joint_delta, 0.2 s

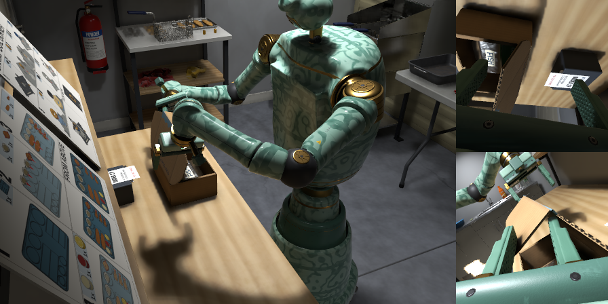R joints 17 38 -2 104 -75 75 -77, 475 -204 210, 28 96 6, 93 -25 -28, 40. L joints 85 29 -66 87 -122 98 -67, 555 65 202, 8 -45 -89, 99 -2 10, 104. Torso joints 309. Base. Camera 827 1051 867, -34 -78 -53, -91 41 0

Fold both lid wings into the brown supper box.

R536527484508474489702501 L486491496497491484507500
